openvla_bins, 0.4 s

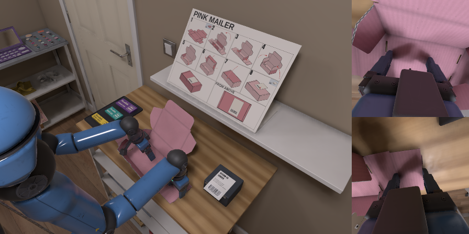R 3 302 1044, -1 67 74, 63 58 -52, 63. L -142 164 1185, 21 58 79, 64 53 -56, 93. Base. Camera 1808, 0 -72 -70

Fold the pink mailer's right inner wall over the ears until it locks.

127 121 122 131 129 125 162 128 128 128 128 128 128 254 128 128 128
